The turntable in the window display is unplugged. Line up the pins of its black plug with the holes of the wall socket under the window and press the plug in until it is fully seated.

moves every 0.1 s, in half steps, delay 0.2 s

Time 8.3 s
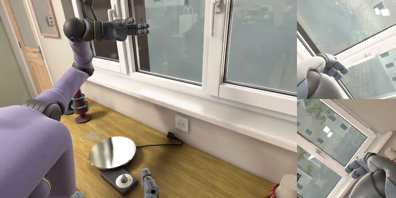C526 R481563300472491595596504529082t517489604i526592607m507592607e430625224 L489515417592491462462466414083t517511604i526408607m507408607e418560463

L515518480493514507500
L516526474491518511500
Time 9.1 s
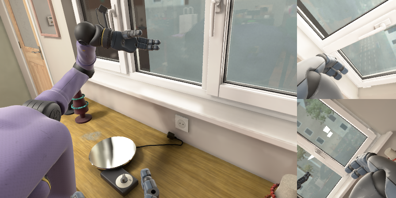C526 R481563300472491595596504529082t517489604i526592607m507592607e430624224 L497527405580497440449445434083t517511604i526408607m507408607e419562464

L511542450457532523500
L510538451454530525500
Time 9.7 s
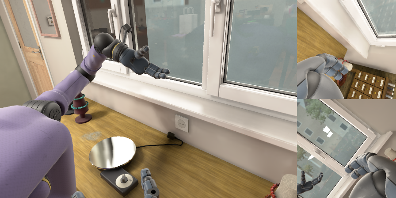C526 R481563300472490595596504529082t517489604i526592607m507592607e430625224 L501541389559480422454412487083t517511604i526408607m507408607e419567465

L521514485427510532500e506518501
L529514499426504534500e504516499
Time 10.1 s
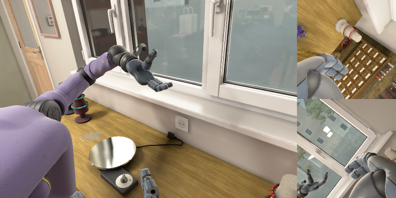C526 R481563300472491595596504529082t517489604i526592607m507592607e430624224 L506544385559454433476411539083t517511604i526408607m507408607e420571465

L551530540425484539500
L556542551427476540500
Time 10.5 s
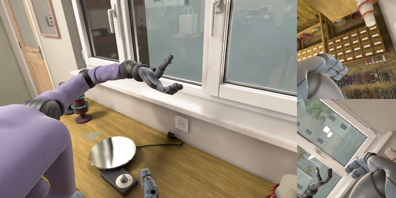C526 R481564300472490595596504529082t517489604i526592607m507592607e430624224 L517549393577445469491442581083t517511604i526408607m507408607e420574465

Re503502500 L551590574435462544500e506524498
R496494498 L546608585436454548500e508518497
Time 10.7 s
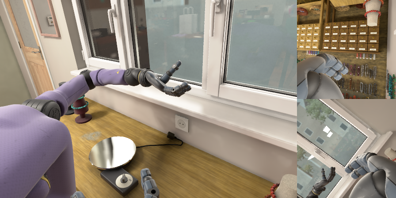C526 R481564300472490595596504529082t517489604i526592607m507592607e431625224 L524557401588453492489463592083t517511604i526408607m507408607e421577465

L540644594435448557500e508524497
L527658589445448557500e506524498
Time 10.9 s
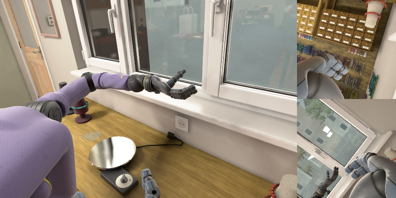C526 R481563300472491595596504529082t517489604i526592607m507592607e430624224 L529563407593463509482479596083t517511604i526408607m507408607e421578465

L506648574457452550500e508520497
L488636565467454546500e509516496
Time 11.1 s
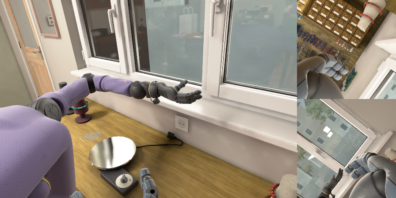C526 R481563300472491595596504529082t517489604i526592607m507592607e430624224 L534581418594489534466497594083t517511604i526408607m507408607e422581464

L475634557472456547500
L466626552477458543500
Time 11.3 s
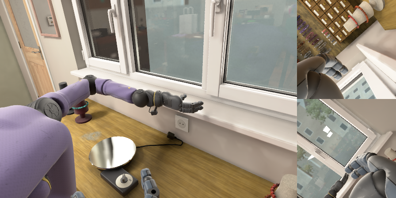C526 R481563300472491595596504529082t517489604i526592607m507592607e430624224 L534597427586511549450503587083t517511604i526408607m507408607e422582464

L455618544483460542500
L449606539486462539500e509514496
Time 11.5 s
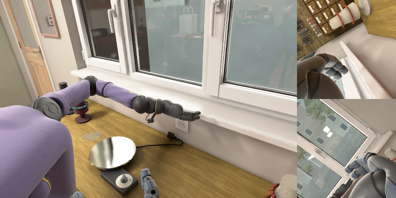C526 R481563300472490595596504529082t517489604i526592607m507592607e430625224 L531612433574530560437502577083t517511604i526408607m507408607e423583464

L449592532488466535500
L450576526492470533500
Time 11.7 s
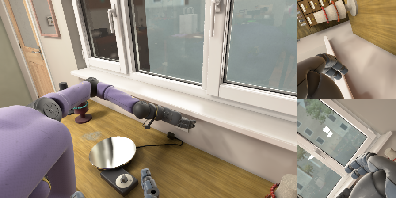C526 R481563300472491595596504529082t517489604i526592607m507592607e430624224 L526625438559545567426496567083t517511604i526408607m507408607e423585464

L448568520494476529500
L453554517496480525500
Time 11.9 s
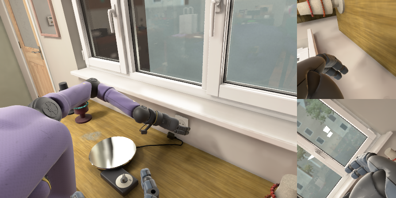C526 R481563300472491595596504529082t517489604i526592607m507592607e430624224 L520635442544554572419489558083t517511604i526408607m507408607e424586464

L460542514497482520500
L469530508499486516500e508504497
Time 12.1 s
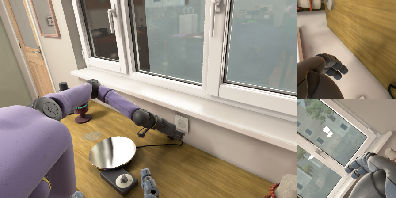C526 R481563300472491595596504529082t517489604i526592607m507592607e430624224 L516641443535559573417483553083t517511604i526408607m507408607e424586464

L476518505500492510500
L488506504501496504500
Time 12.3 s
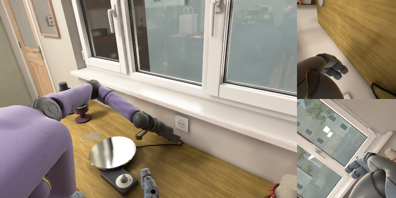C526 R481563300472491595596504529082t517489604i526592607m507592607e430624224 L511647445523562575415476547083t517511604i526408607m507408607e424587463

L493502500500498503500
hold
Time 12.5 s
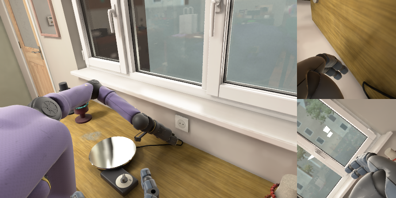C526 R481563300472491595596504529082t517489604i526592607m507592607e430624224 L509649446519563575415473545083t517511604i526408607m507408607e424587463

hold
hold
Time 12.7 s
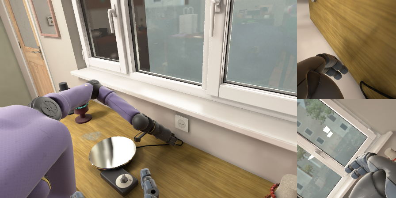C526 R481563300472491595596504529082t517489604i526592607m507592607e430624224 L508650446518563575415472544083t517511604i526408607m507408607e424587463

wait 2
L497494500
L497492500
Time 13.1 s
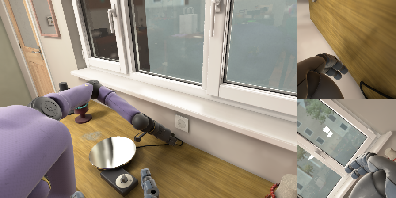C526 R481563300472490595596504529082t517489604i526592607m507592607e430624224 L509649446518563575415473544083t517511604i526408607m507408607e424587463

hold
hold
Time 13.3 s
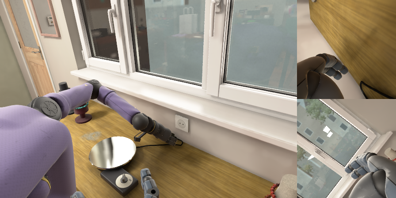C526 R481563300472490595596504529082t517489604i526592607m507592607e430624224 L508649446518563575415473544083t517511604i526408607m507408607e424586463

hold
L501500504500498503500t500490501i500511500m500511500
L505506511499494506500t500489501i500512500m500512500
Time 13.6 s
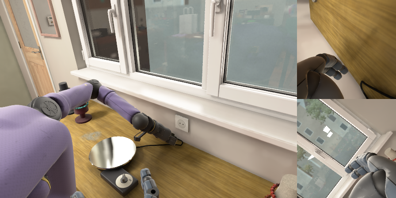C526 R481563300472491595596504529082t517489604i526592607m507592607e430624224 L508649446518563575415473544083t517511604i526408607m507408607e424586463

L513512522497488510500t500493501i500511500m500511500
L519520533495482513500t500495500i500504500m500504500
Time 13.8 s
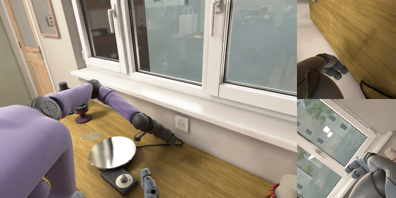C526 R481563300472491595596504529082t517489604i526592607m507592607e430624224 L509649447517564575414471543076t517506605i526414607m507414607e425587463

L525526541493478517500t500498500i500501500m500499500
L525528546491476519500t500491501i500504500m500502500
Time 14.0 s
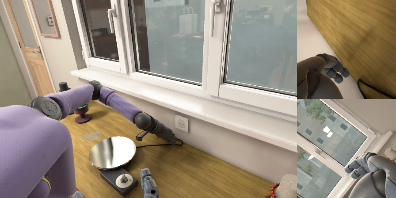C526 R481563300472491595596504529082t517489604i526592607m507592607e430624224 L510651450510566575413468539065t517501606i526420607m507420607e427590462

L525528546491476519500t500497500i500503500m500503500
L521526544493480517500t500493500i500505500
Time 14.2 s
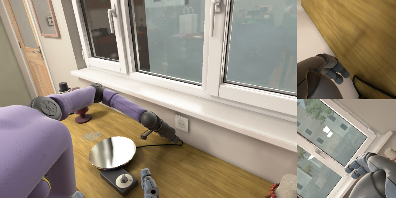C526 R481563300472491595596504529082t517489604i526592607m507592607e430624224 L513655454499568573413463533063t517499606i526420607m507420607e431594460

L517522537495486513500t500502500i500500499m500500499
L510516535497488507500t500502500i500500499m500500499
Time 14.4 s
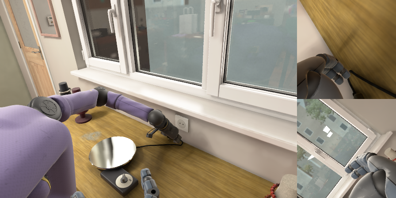C526 R481563300472491595596504529082t517489604i526592607m507592607e430624224 L516658459487570570413458526057t517495606i526423607m507423607e435597457

L507512530498492504500i500499500m500499500
L502510523500496503500
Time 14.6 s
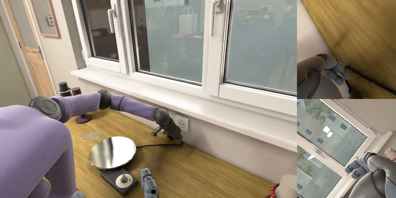C526 R481563300472491595596504529082t517489604i526592607m507592607e430624224 L517661463481571568414455523056t517495606i526423606m507423606e437599455

L500506514500498503500
L500502507
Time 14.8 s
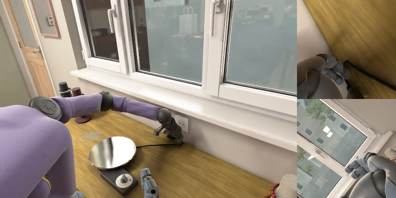C526 R481563300472491595596504529082t517489604i526592607m507592607e430624224 L518663467478571567414454521058t517496606i526423606m507423606e438600454

L500498503
L498496501
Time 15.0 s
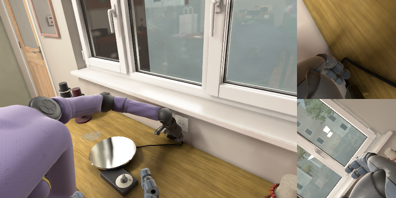C526 R481563300472491595596504529082t517489604i526592607m507592607e430624224 L518664468477571566414453520058t517496606i526422606m507422606e438600454

hold
hold
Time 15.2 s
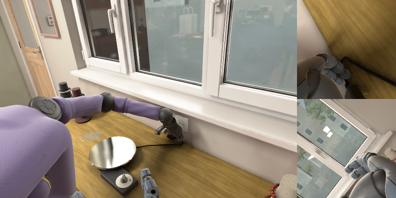C526 R481563300472491595596504529082t517489604i526592607m507592607e430624224 L518664468477571566414453520058t517496606i526422606m507422606e439600454

L497500507t500497500i500505500m500505500
L498504514499498498500
L498506514i500505500m500505500
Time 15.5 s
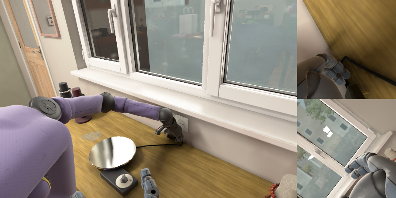C526 R481563300472491595596504529082t517489604i526592607m507592607e430624224 L518664469477571566414453520058t517496606i526423606m507423606e438600454

L497506510t500497500i500505500m500505500
L496502505i500505500m500505500
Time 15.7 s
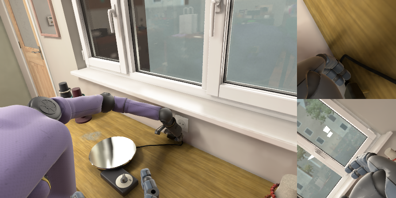C526 R481563300472491595596504529082t517489604i526592607m507592607e430624224 L518665471477572566414454520052t517494606i526427606m507427606e438601454

Lt500497500i500505500m500505500
Lt500497500i500505500m500505500
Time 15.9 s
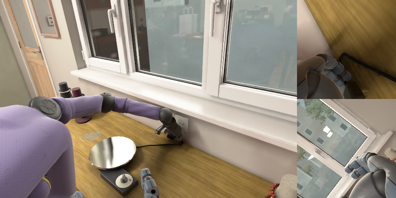C526 R481563300472491595596504529082t517489604i526592607m507592607e430624224 L518666471477572566414454520048t517493606i526429607m507429607e438601454

Lt500497500i500505500m500505500
Lt500497500i500505500m500505500
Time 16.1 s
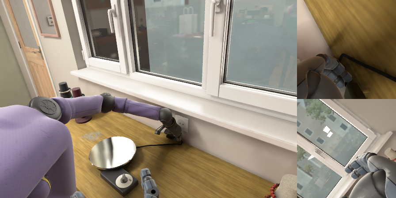C526 R481563300472491595596504529082t517489604i526592607m507592607e430624224 L518666472477572566414454520044t517491606i526432607m507432607e438601454

Lt500496500i500505500m500505500
L499496498t500501500i500499500m500505500
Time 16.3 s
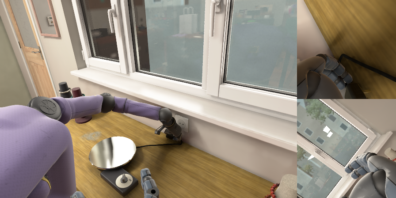C526 R481563300472491595596504529082t517489604i526592607m507592607e430624224 L518666472477572566414454520039t517490606i526435607m507435607e438601454

Li500499500m500505500
Lm500506500
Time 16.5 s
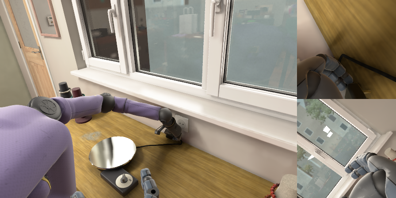C526 R481563300472491595596504529082t517489604i526592607m507592607e430624224 L518666472477572566414454520038t517490606i526437607m507437607e438601454

hold
hold
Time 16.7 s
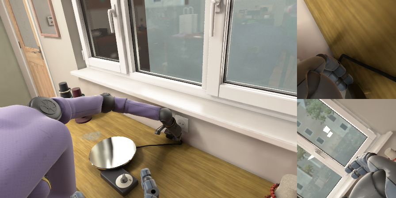C526 R481563300472491595596504529082t517489604i526592607m507592607e430624224 L518666472477572566414454520039t517492606i526437607m507437607e438601454

Lm500506500
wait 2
Lt500494500i500504499m500503499
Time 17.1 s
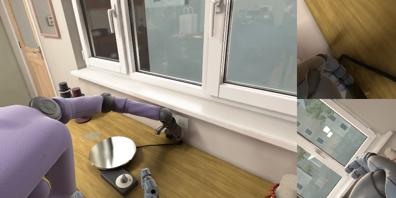C526 R481563300472491595596504529082t517489604i526592607m507592607e430624224 L518666472477572566414454520038t517492606i526438607m507438607e438601454

Lt501483498i500511496m500507498
Lt501473495i500517494m500510497
Lt502471493i500519492m500511496
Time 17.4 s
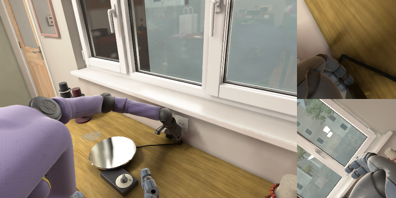C526 R481563300472491595596504529082t517489604i526592607m507592607e430624224 L518666472477572566414454520036t517491606i526439607m507439607e438601454

Lt503470493i500521492m500512496
Lt505471493m500513496
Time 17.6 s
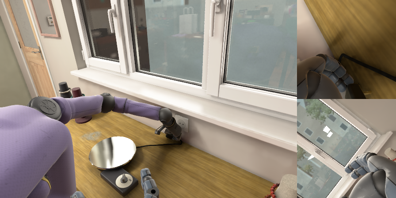C526 R481563300472491595596504529082t517489604i526592607m507592607e430624224 L518666472477572566414454520033t515489606i526440607m507440607e438601454

hold
Lt506471493
